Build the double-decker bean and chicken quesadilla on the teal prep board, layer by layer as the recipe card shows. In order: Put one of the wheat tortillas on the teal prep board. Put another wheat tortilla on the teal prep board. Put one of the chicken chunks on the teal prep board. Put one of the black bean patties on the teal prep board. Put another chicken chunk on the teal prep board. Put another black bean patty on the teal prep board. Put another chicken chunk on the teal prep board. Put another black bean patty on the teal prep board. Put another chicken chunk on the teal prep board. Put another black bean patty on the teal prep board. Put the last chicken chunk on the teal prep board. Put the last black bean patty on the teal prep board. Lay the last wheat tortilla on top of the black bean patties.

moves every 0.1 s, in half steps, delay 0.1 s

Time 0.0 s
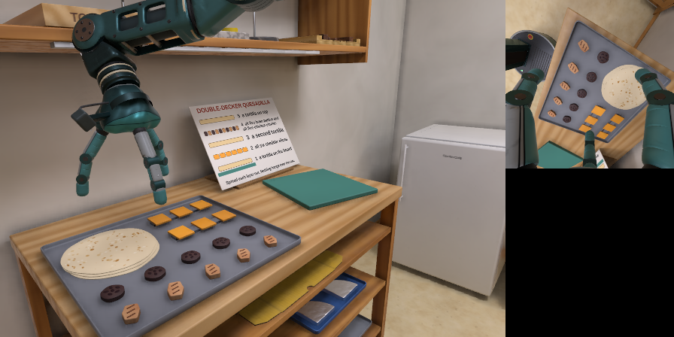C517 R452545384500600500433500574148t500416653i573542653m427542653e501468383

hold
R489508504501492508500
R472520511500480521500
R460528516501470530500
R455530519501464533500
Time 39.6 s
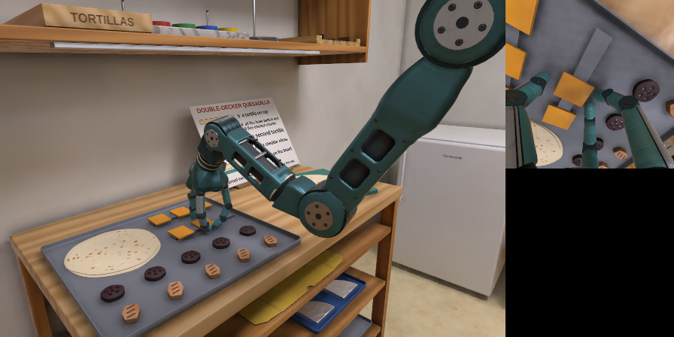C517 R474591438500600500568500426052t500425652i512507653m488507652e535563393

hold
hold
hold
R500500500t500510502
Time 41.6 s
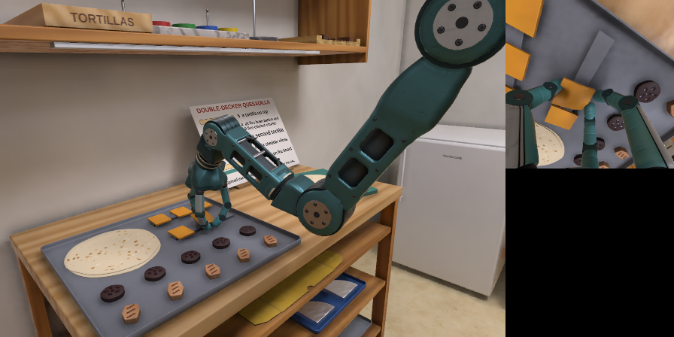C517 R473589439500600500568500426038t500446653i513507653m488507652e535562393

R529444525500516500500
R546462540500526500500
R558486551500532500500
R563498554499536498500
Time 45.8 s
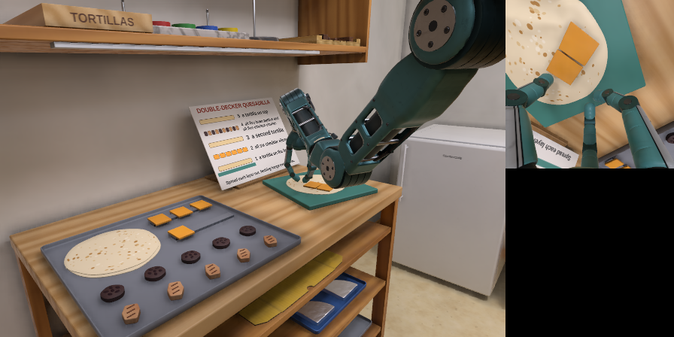C517 R537580493500600501452501412049t500430652i513507653m488507652e551552423

R422500427497462500500t500498500
R422502427498464501500t500498500
R424502430498464501500t500498500
R426500432500464500500t500498500
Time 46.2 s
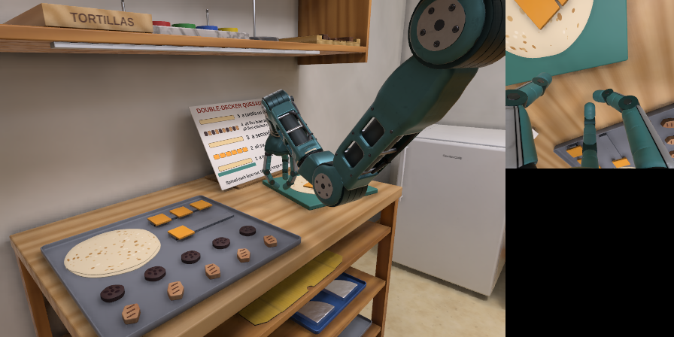C517 R520580477500600500478500402051t500427652i513507653m488507652e546557413

R427500433500464500500t500498500
R427500433498462501500
R427500433498462501500
R428500435498464501500
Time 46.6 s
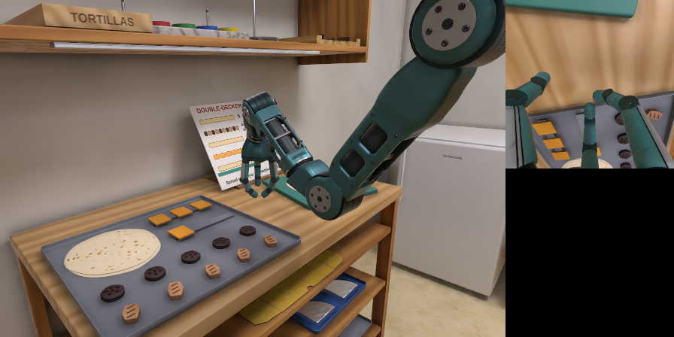C517 R503580462500600501507501400052t500425652i513507653m488507652e541560405

R428500435498464501500
R428500432500464500500
R428500432500464500500
R427500433498462501500
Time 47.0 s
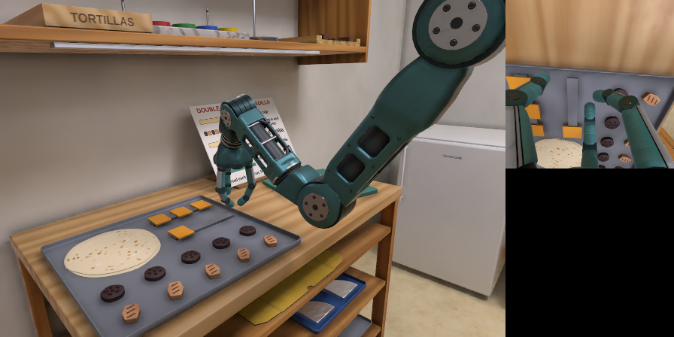C517 R487580447500600501534501406052t500425652i513507653m488507652e536561398

R426500432498462501500
R427500433498464501500
R431502438498464501500
R440510446500466500500
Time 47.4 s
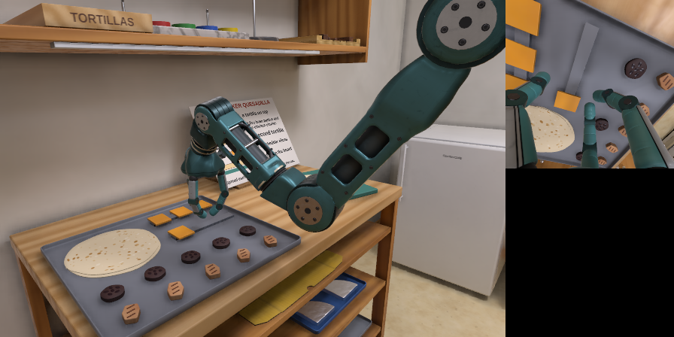C517 R471580433500600500559500419052t500425652i513507653m488507652e530560393

R459520463500478500500
R479528481
R492522491
R497510497
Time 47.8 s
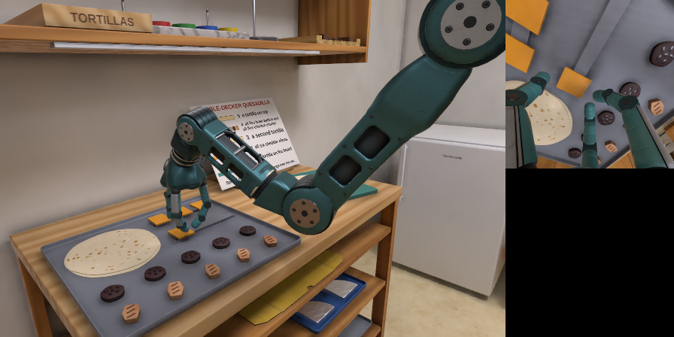C517 R463585426501600500570499428052t500425652i513507653m488507652e527559389

hold
hold
hold
R501516502
R501532504
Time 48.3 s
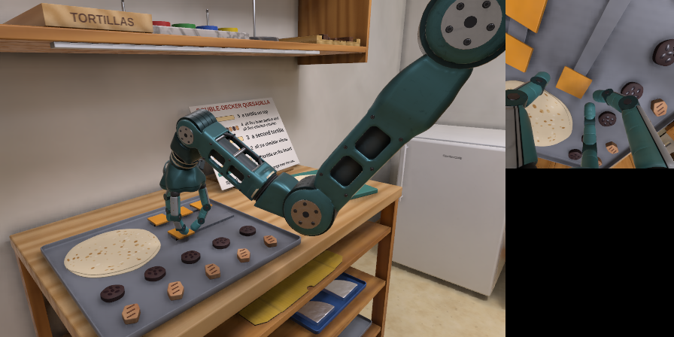C517 R463586425500600500569500428052t500425652i513507653m488507652e528559389

R498530510
R492520512
R494510508
hold
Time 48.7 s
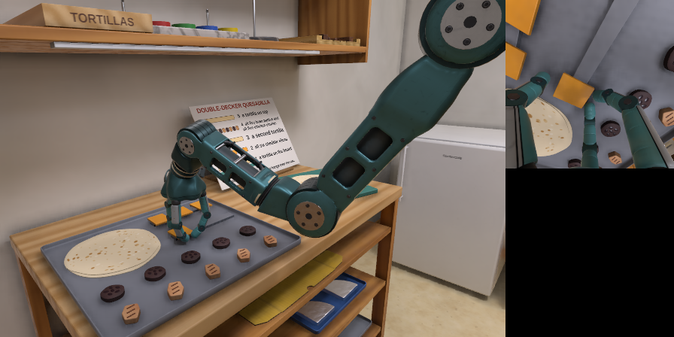C517 R462591427500600500569500428052t500425652i513507653m488507652e529560389

R500500500501498502500
hold
hold
hold
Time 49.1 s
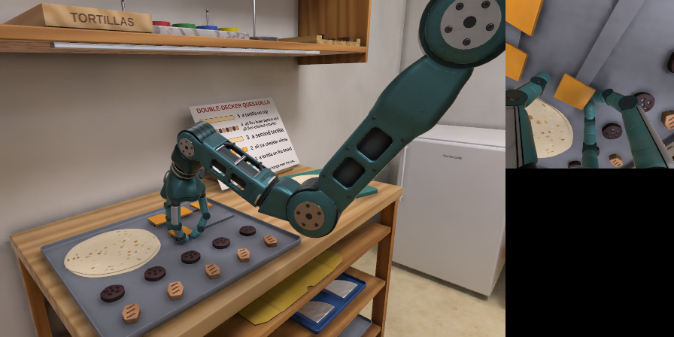C517 R462592427500600500570500429052t500425652i512507653m488507652e529560389

Rt500507501
Rt500510502i499500500
Rt500510502
Rt500508501
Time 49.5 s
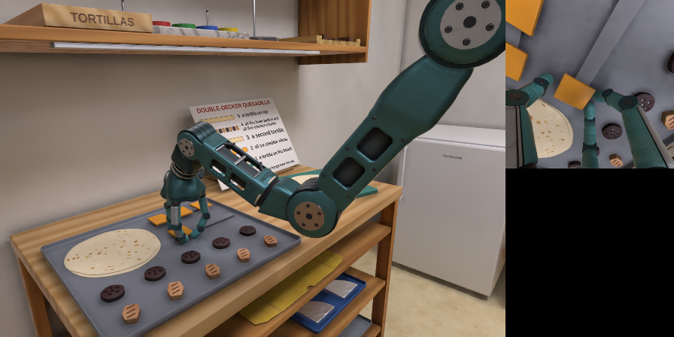C517 R462592427500600500570500428048t500431653i512507653m488507652e529560389

hold
Rt500504499
Rt500503499
Rt500504499
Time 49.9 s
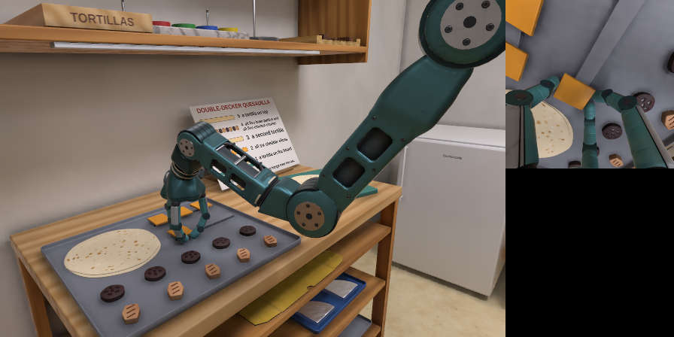C517 R462592427500600500570500428043t500439654i512507652m488507652e529560389

Rt500505499i501500500
Rt500506499
Rt500505499i501501500
Rt500502500
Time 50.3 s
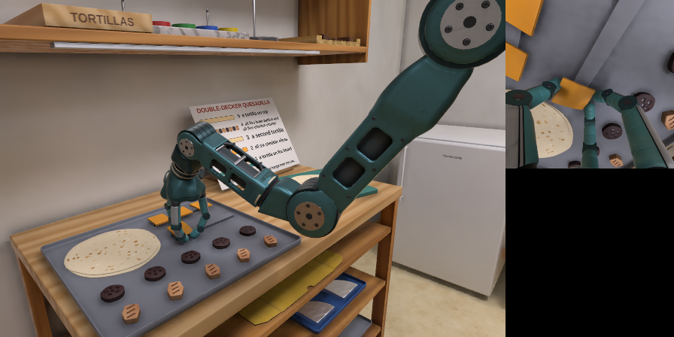C517 R462592427500600500570500428039t500444653i512507652m488507652e529560389

hold
Ri499500500
hold
R500492500
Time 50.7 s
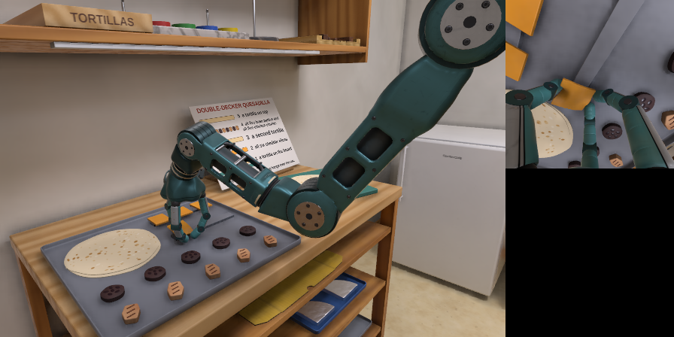C517 R462592427500600500570500428038t500446653i513507652m488507652e529560389

R500472500
R504454505500504500500
R518446522500510500500
R535450539500520500500
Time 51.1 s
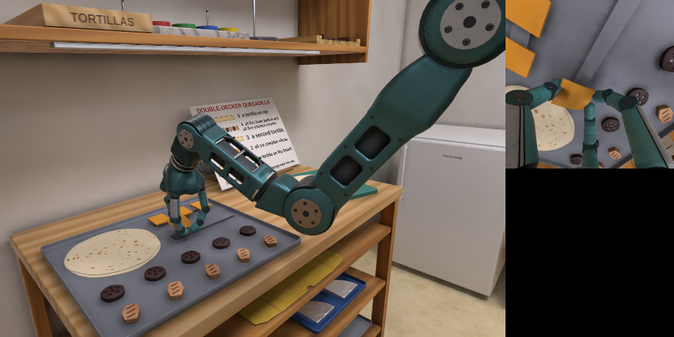C517 R462586428500600500569501428038t500446653i512507652m488507652e527559390

R551470556499528498500
R562492566499534498500
R566500570500538500500
R564500571500538500500
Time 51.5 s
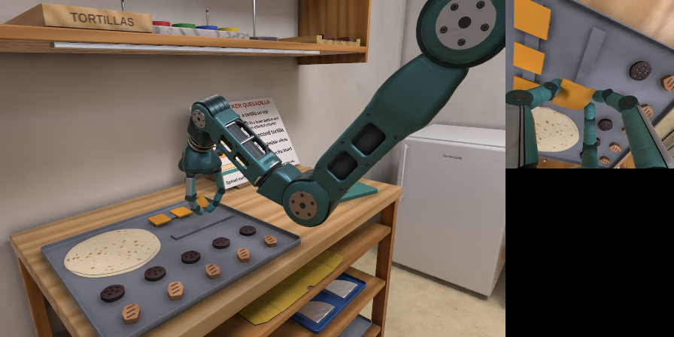C517 R472579439500600500553500415038t500446653i512507652m488507652e529558395

R564500571500536500500
R566500570502536499500
R567500572500538497500
R565500573500538500500
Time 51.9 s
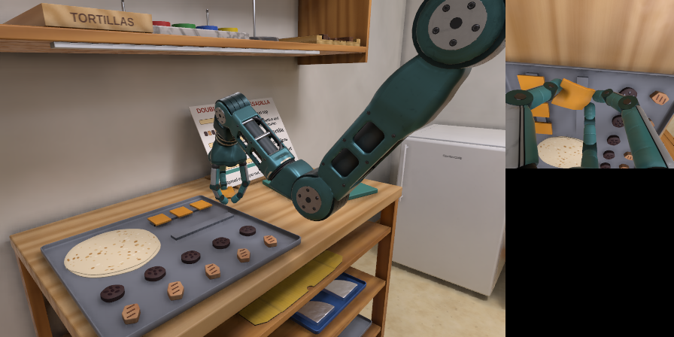C517 R487580455499600500527500404038t500446653i512507652m488507652e534558402

R564500572500536500500
R566500570502536499500
R566498570502538499500
R567500572502538499500
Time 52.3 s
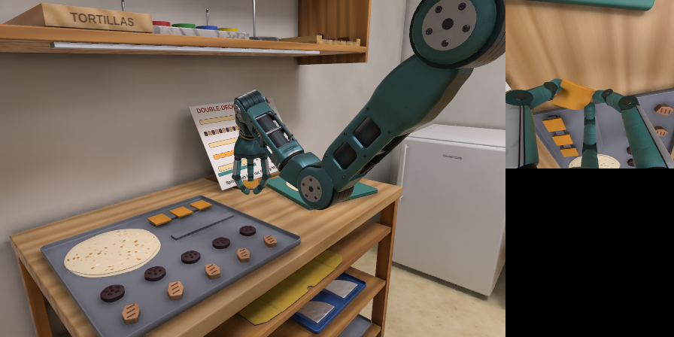C517 R502580470499600500499500400038t500446653i512507652m488507652e538556410

R567500575500536500500
R569500578500536500500
R572498578502536499500
R572500578502536499500
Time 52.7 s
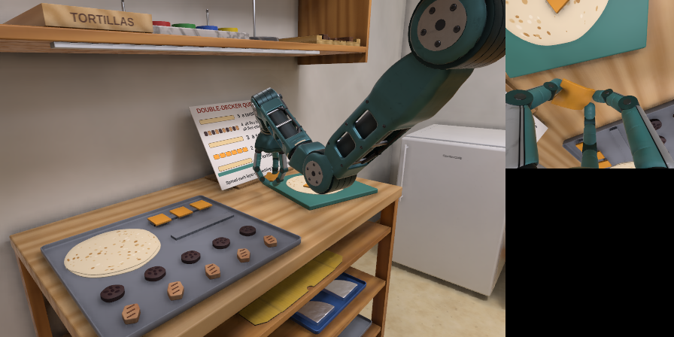C517 R517580487499600499471499404038t500446653i512507652m488507652e542551419

R571502576502538499500
R564506569502534499500
R546518550502524499500
R527530530502514499500
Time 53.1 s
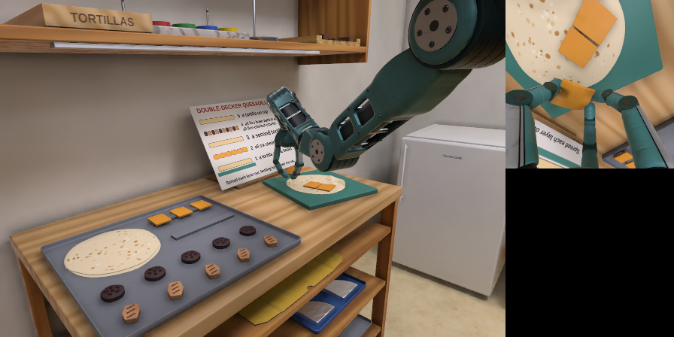C517 R533580503500600499446499416038t500446653i512507652m488507652e547543431

R511538514
R503536503
R500522500
R500506500501500502500
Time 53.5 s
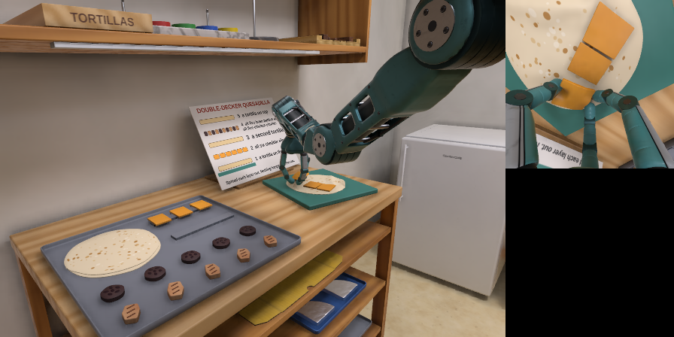C517 R536588507500600499441500420038t500446653i512507652m488507652e548541432

hold
hold
hold
Rt500491499
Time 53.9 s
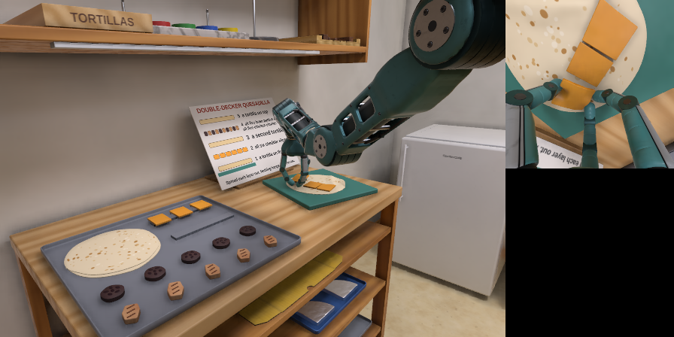C517 R537589507500600500441500420038t500446653i512507652m488507652e549542432

hold
Rt500492499
Rt500496500
hold
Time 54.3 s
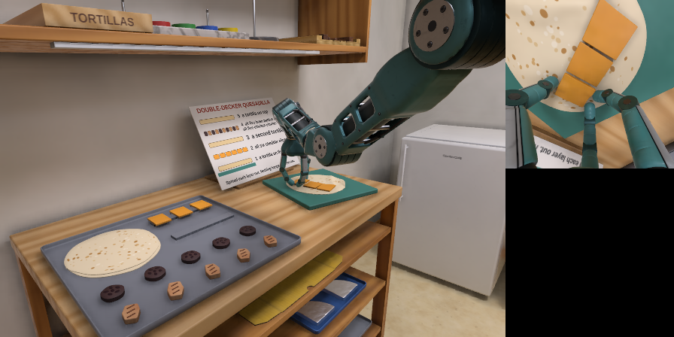C517 R536589507500600500441500420044t500437652i512507652m488507652e549542432

Rt500498500
Rt500498500
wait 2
R496478498t500498500
R489458493500498500500
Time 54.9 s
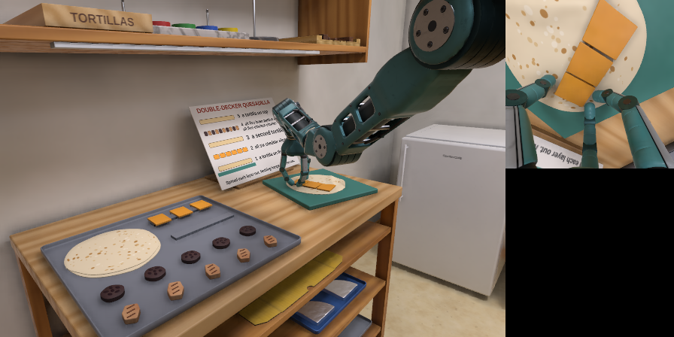C517 R536588507500600500441500420046t500433652i512507652m488507652e549542432

R473460483500486500500
R456472472499474498500t500499501
R441486463499466498500
R434496461500464500500t500498500
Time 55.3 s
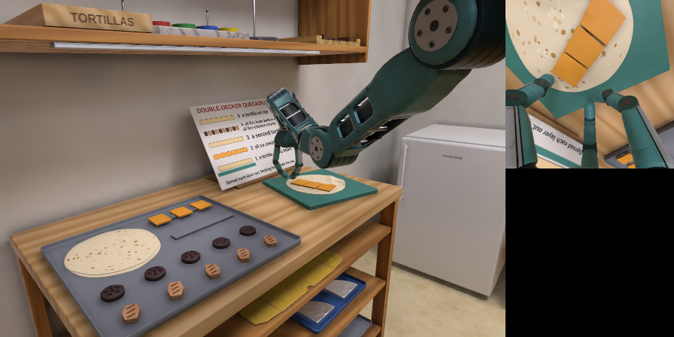C517 R529580503500600500452500412048t500431652i512507652m488507652e546543431

R433502459500462500500t500497500
R433500459500462500500t500497500
R433500459498464501500t500498500
R432500458498464501500t500497500
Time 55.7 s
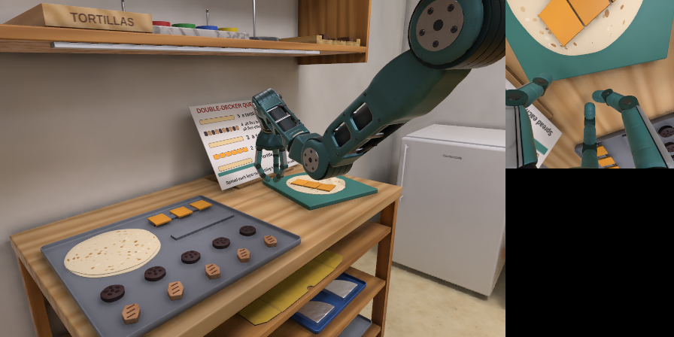C517 R514580494500600500479500402050t500428653i512507652m488507652e541547424

R432500458500462500500
R432500458500462500500t500498500
R432500458498464501500
R432500458498464501500
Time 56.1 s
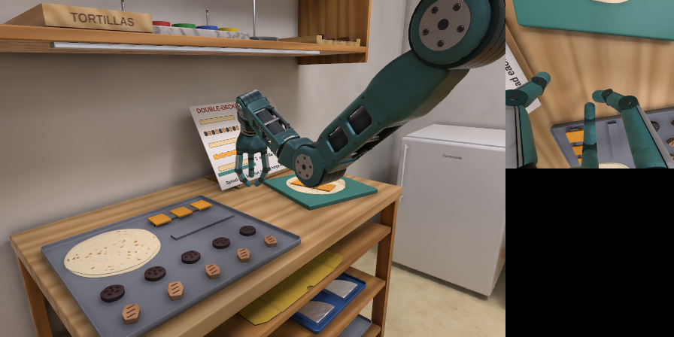C517 R499580485501600500507500400052t500425652i512507652m488507652e536549419

R429500458501464502500
R429500458501464502500
R430500456498462501500
R432500458498462501500
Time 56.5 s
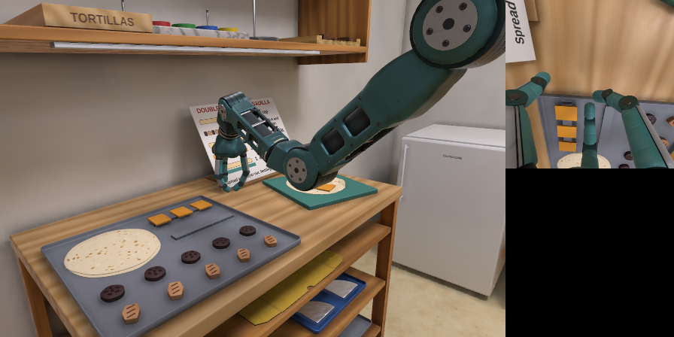C517 R483580476500600500535500406052t500425652i512507652m488507652e531549415

R437504461500464500500
R444508466500466500500
R461520478498476501500
R479528487500486503500
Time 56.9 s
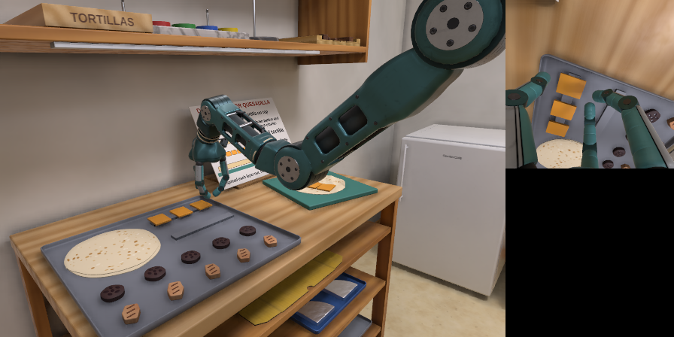C517 R470582468501600500558500419052t500425652i512507652m488507652e526547412

R492522494
R497510497
hold
R500502500
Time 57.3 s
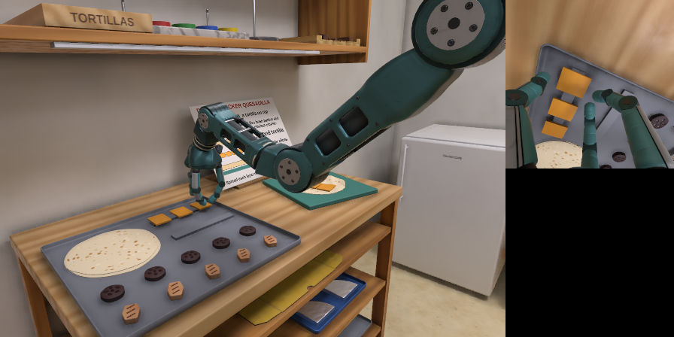C517 R468586467500600500561500421052t500425652i512507652m488507652e526548411

hold
hold
R500514503
R499528506
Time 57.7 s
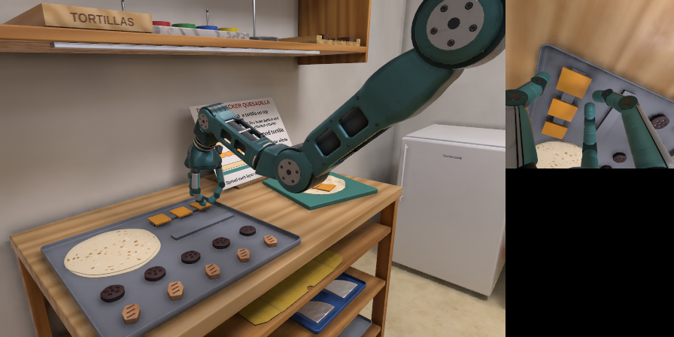C517 R468586467499600500561500421052t500425652i512507652m488507652e526548410

R498528510
R493520511500502500500
R495510507
hold
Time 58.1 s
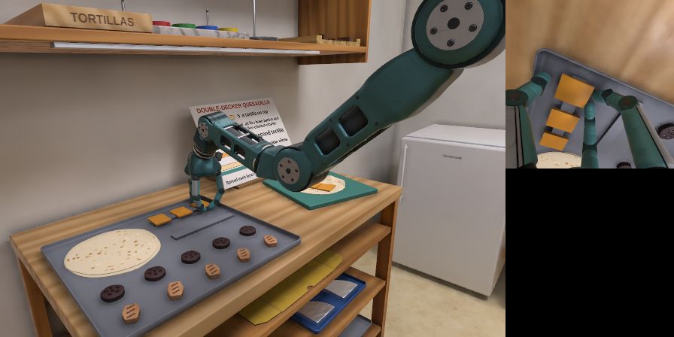C517 R467592469500600500561500421052t500425652i512507652m488507652e526547411

hold
Rt500509501
Rt500510502
Rt500510501
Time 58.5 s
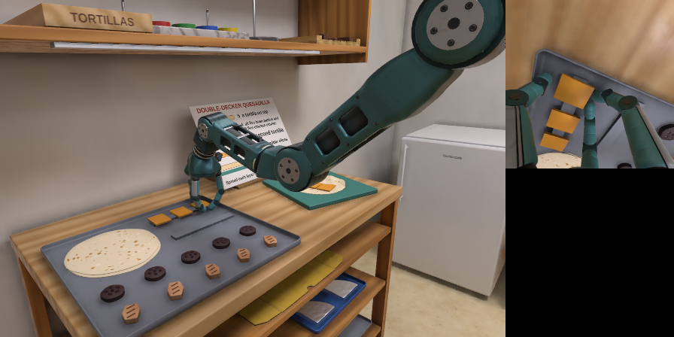C517 R467592469500600500561500421048t500430653i512507652m488507652e526547411

Rt500507500
Rt500505500
Rt500505500
Rt500505499
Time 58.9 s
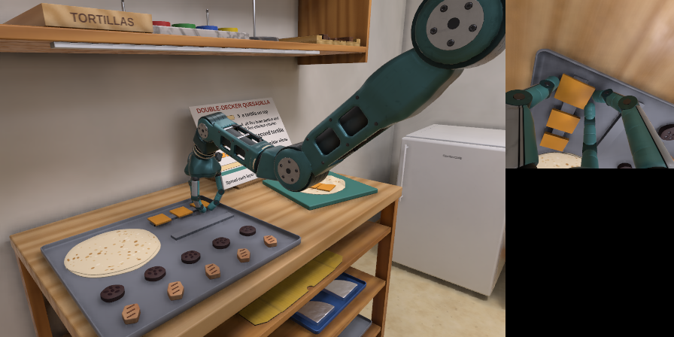C517 R467592469500600500561500421043t500439654i512507652m488507652e526547411

Rt500505499
Rt500504499
Rt500504499
Rt500502500
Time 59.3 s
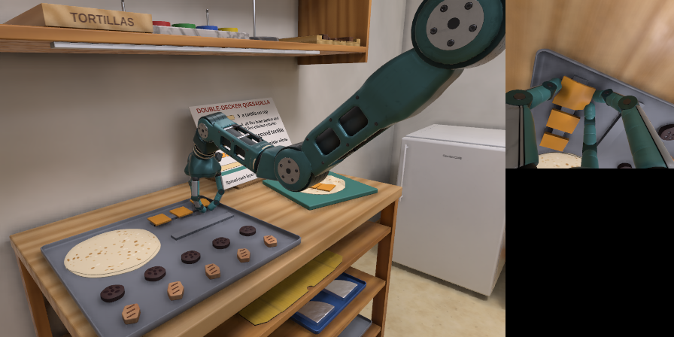C517 R467592469500600500561500421039t500445653i512507652m488507652e526547411

Rt500501500
hold
R500496500
R500480500
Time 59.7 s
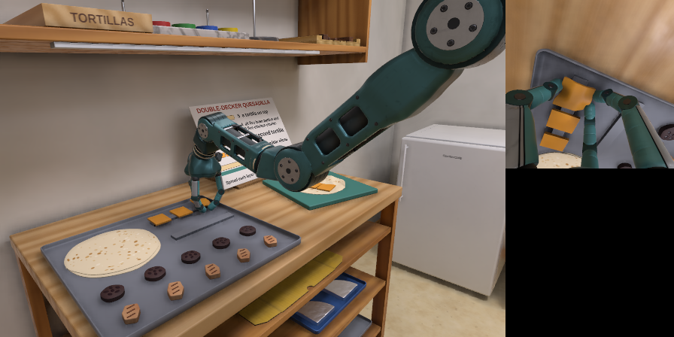C517 R467592469500600500561500421038t500446653i512507652m488507652e526547411

R503458503500502500500
R522446511500512500500
R547444519500520500500
R574464527499528498500
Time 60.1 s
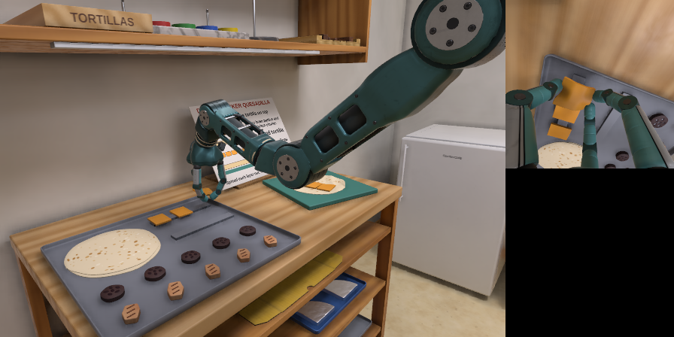C517 R470582470499600500556501417038t500446653i512507652m488507652e526546412

R593488535499532498500
R601500538499534498500
R600500539500536500500
R597500539500536500500
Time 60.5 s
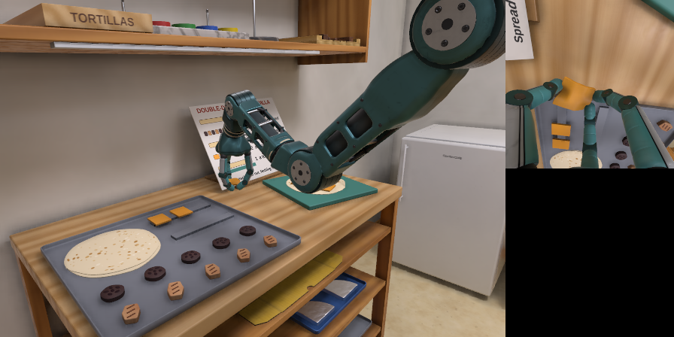C517 R491579477499600500534500406038t500446653i512507652m488507652e533550415

R596500538500536497500
R596500538500536497500
R593500535499536498500
R593500535500536500500
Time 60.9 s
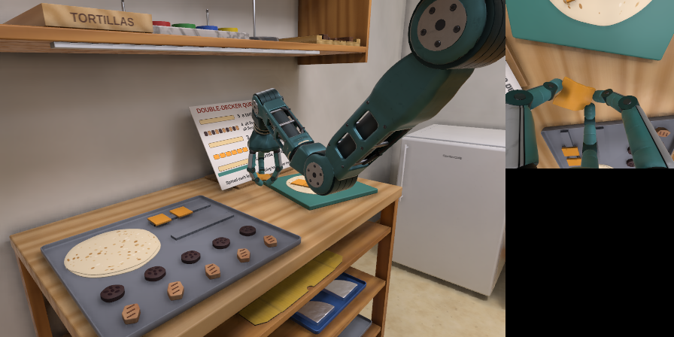C517 R512579486500600500507500400038t500446653i512507652m488507652e542553418

R595500536502536499500
R593500537500536497500
R593500537499538498500
R592500536500538500500
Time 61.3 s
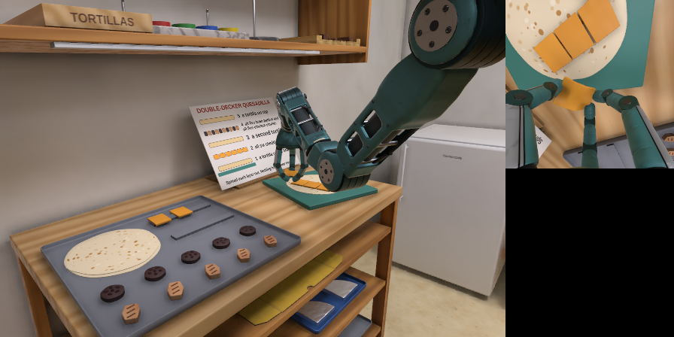C517 R533579494500600500479500402038t500446653i512507652m488507652e550553421

R593500535500536500500
R595500536502536499500
R592502536502536499500
R574512527499530498500
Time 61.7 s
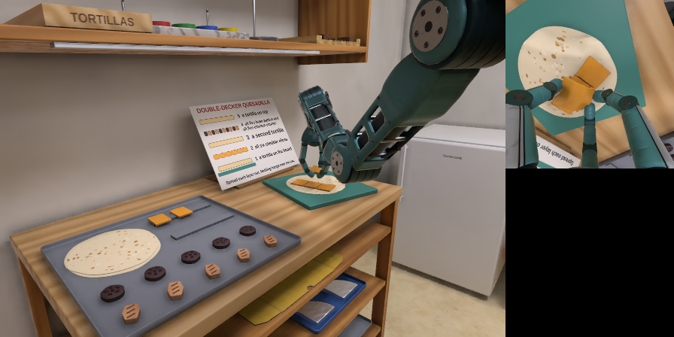C517 R554580501499600500452500412038t500446653i512507652m488507652e558550427

R551522520496520501500
R527532511494512502500
R512536505494504505500
R504524502
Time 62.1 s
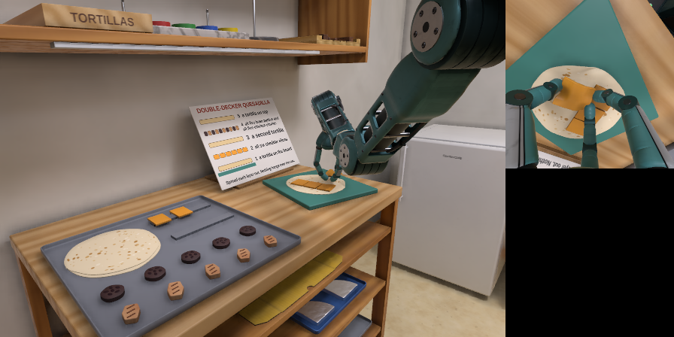C517 R563585505498600496440495420038t500446653i512507652m488507652e563548431

R502508499498500501500
hold
hold
Rt500492500
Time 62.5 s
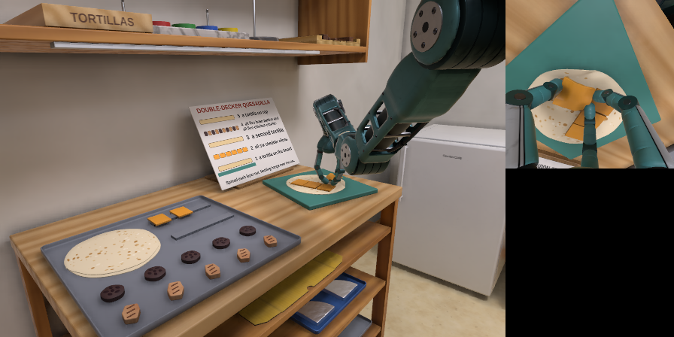C517 R564587505496600495440494420038t500446653i512507652m488507652e564547431

Rt500491499
Rt500492499
Rt500495500
hold
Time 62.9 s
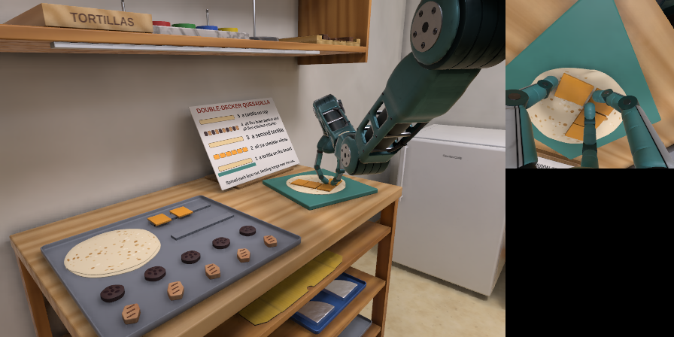C517 R564587505496600495441494420044t500437652i512507652m488507652e564547431

Rt500497500
Rt500497500
hold
Rt500498500
Rt500498500
Rt500498500
Rt500498500
R498496501502500499500t500498500
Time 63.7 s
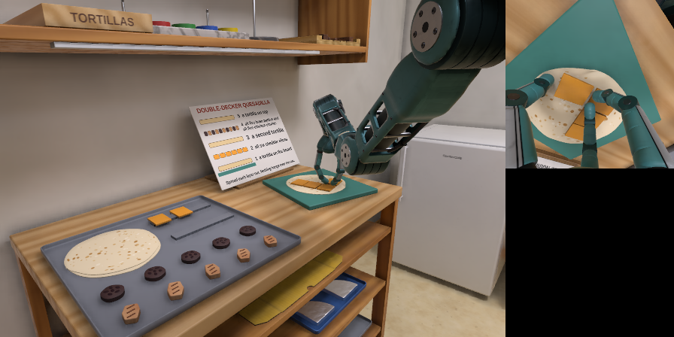C517 R564587505496600495441494420048t500431652i512507652m488507652e564548431

R493480498505500496500
R484464490509498495500t500498500
R458466478507486496500
R431478466503472497500t500498500
